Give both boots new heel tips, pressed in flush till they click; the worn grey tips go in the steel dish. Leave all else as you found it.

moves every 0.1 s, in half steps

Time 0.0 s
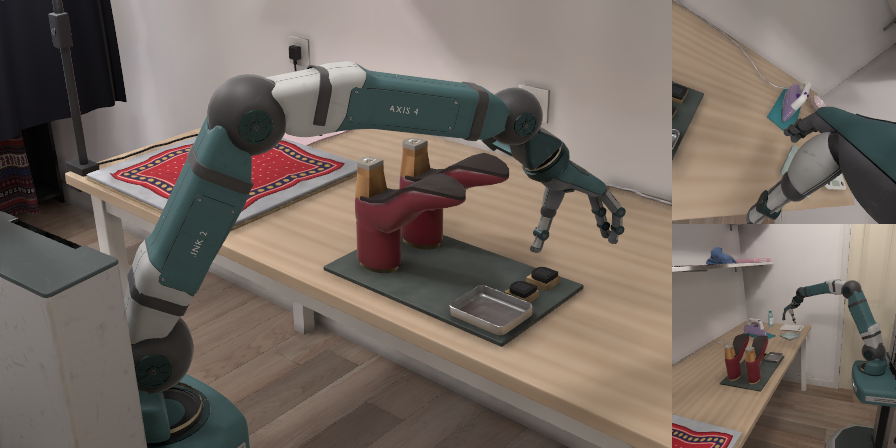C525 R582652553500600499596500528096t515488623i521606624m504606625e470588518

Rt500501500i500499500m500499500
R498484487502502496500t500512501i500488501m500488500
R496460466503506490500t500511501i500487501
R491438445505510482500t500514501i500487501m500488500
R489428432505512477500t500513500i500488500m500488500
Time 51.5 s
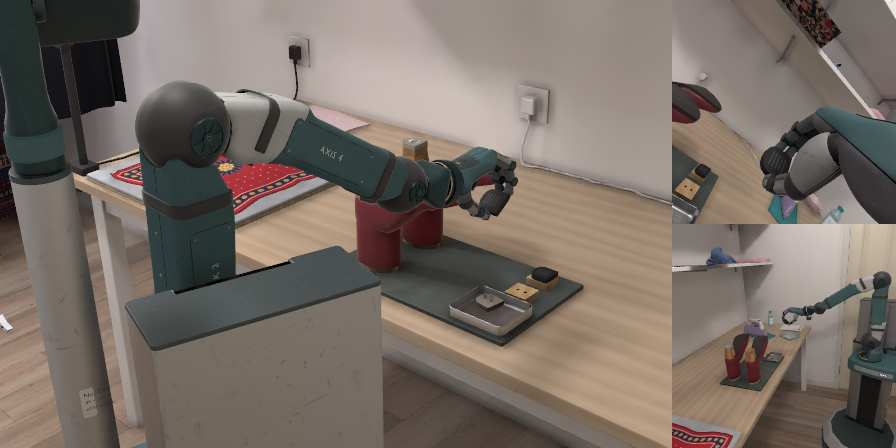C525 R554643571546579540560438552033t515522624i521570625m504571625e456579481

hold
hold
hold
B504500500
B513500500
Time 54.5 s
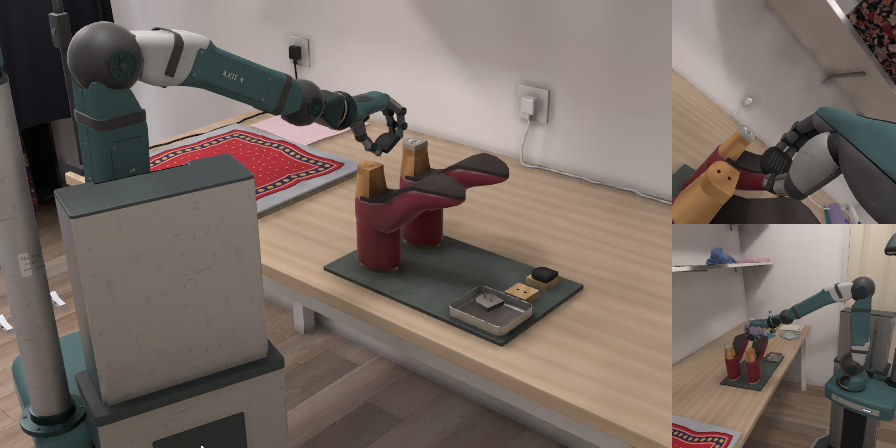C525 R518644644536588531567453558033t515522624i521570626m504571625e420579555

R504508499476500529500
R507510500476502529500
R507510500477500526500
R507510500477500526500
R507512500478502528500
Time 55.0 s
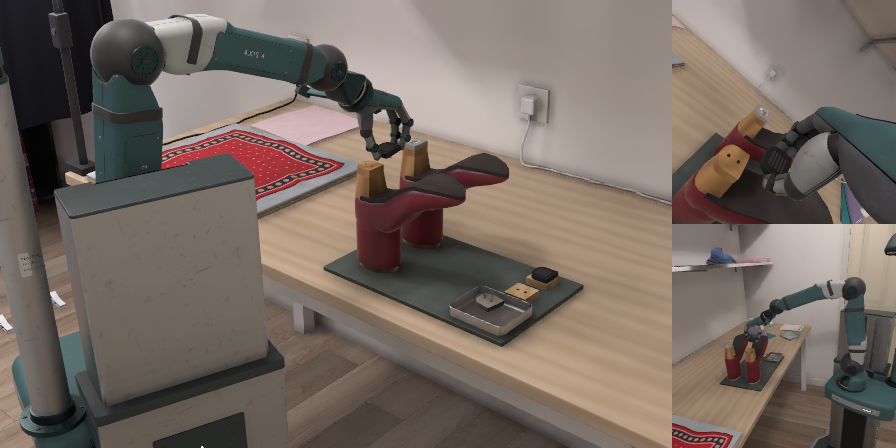C525 R518647643512599510575484564033t515522624i521570626m504571625e427579561

R506512501480502527500
R503506500487500516500
hold
hold
hold
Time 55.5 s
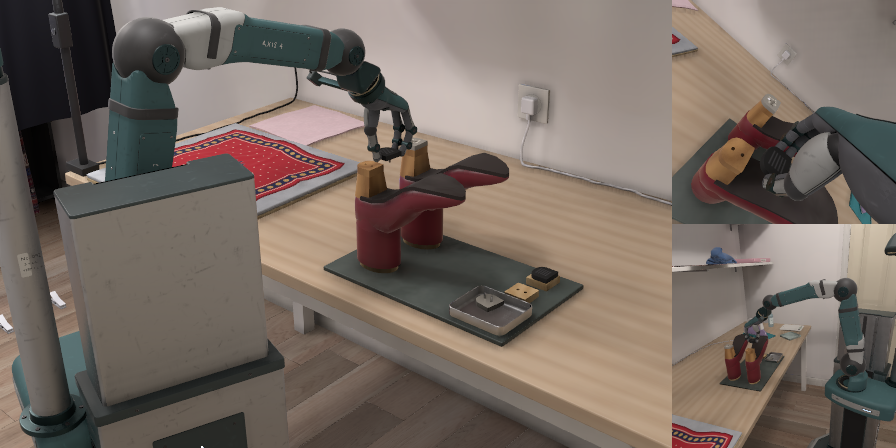C525 R518649642500600500576500565033t515522624i521570626m504571625e433580565

R483502517500494500500
R467504533500490500500
R463504538500488500500
R467506533500490500500
R477506523500494500500
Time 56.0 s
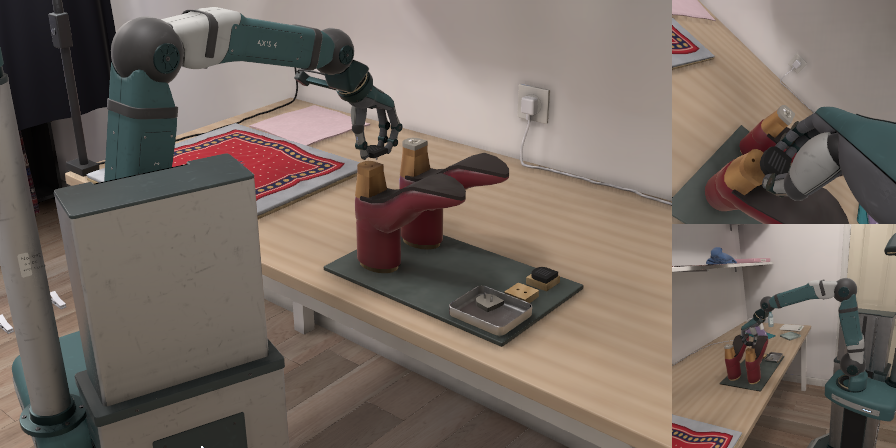C525 R512650649500600500571500570033t515522624i521570626m504571625e432580566

R488508511
R496510505t503522494
R498510501500500500500
R500508500
R500506500
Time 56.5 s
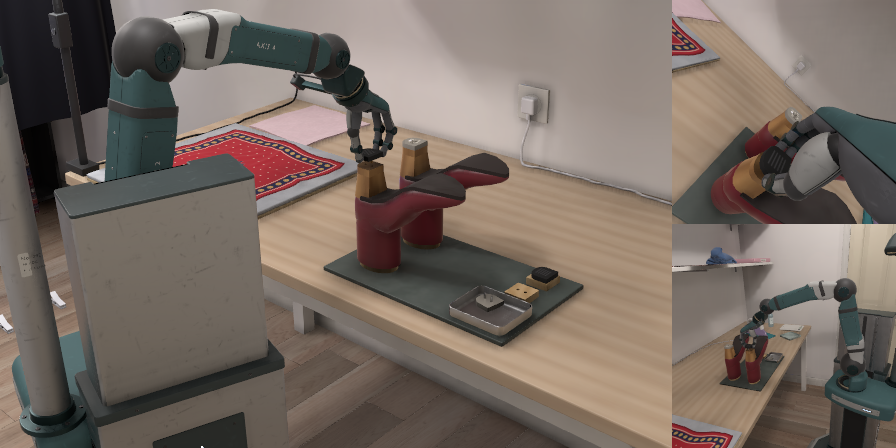C525 R510652650500600500570500571034t516522624i521571626m504571625e432580566

R500506500
R500508500
R500510500
R500510500
R500512500
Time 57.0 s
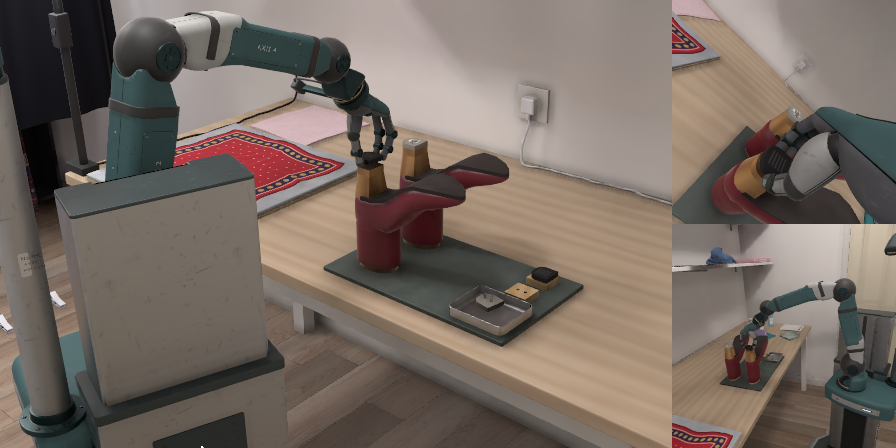C525 R511654650500600500570500571034t516522624i521571626m504571625e432580567

R500516500
R499514498
hold
hold
R500514500t502526492i499482494m501491497
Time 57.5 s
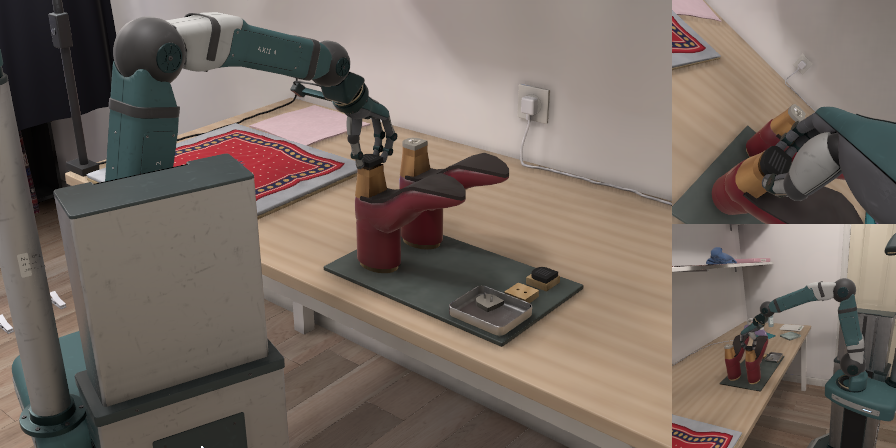C525 R511655651500600500570500571034t516522624i521571626m504571625e433580567

R500520500t503534488i499477492m501488496
R499524498t503536487
R499526498t504536487
hold
Rm500488496
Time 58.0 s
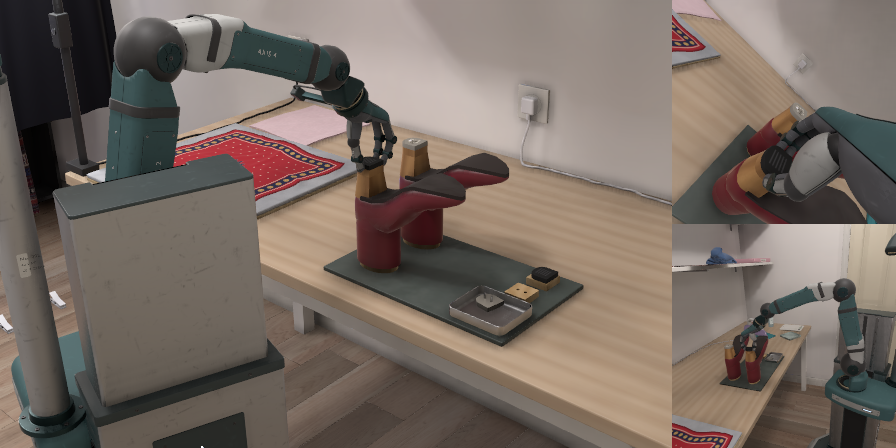C525 R511657650500600500570499571033t515522624i522570625m505571625e433580567

R500510500
R500502500
R500498500
R500496500
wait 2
Rt501519495i499488497m500494498
Rt500501500i500499500m500499500
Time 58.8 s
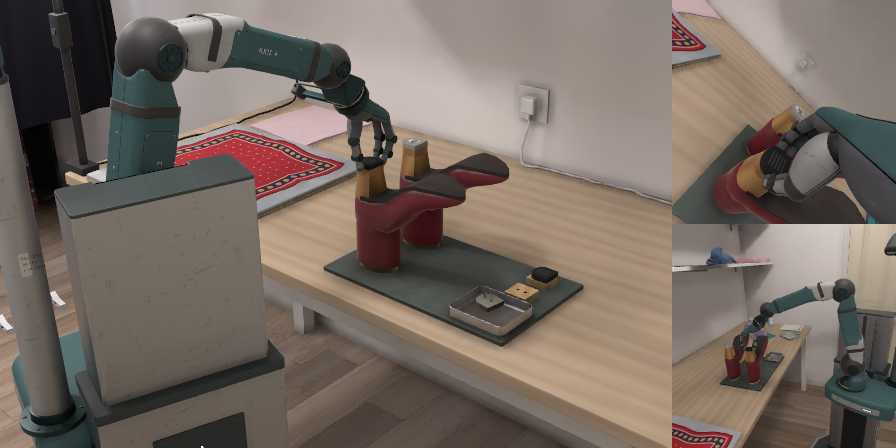C525 R511656650500600500570500571034t515521624i522571625m505571625e433580567

Rt500498500i500502500m500502500
Rt500496500i500504500m500504500
Rt500491500i500509500m500509500
Ri500509500
Rt500496500i500505500m499504500
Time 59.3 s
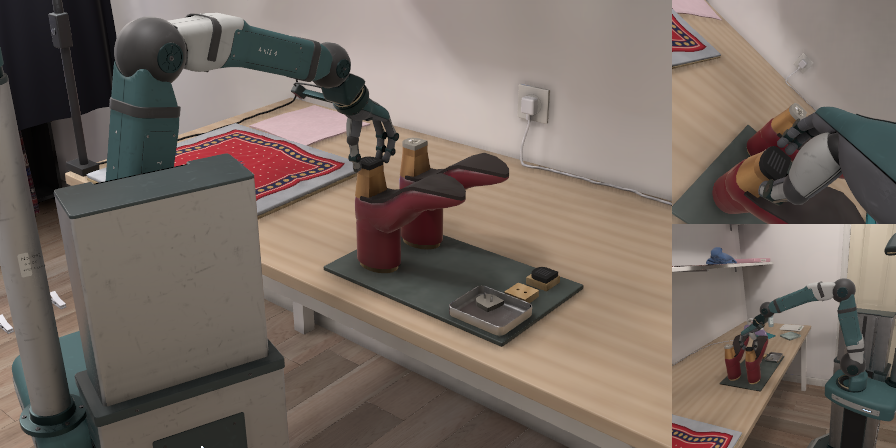C525 R511656650500600500570500571053t515512624i522580625m505580625e433580567

Ri499501500
R500488500t500501500
R500464500t500501500
R513452508
R539454524
